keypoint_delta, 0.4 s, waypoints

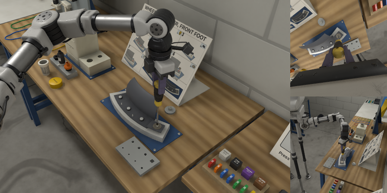R 41 587 722, 0 100 1, 41 1 -91, 31. Base. Camera 814, 0 66 75, 100 0 0

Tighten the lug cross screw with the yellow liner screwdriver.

R500499500481499469517499531
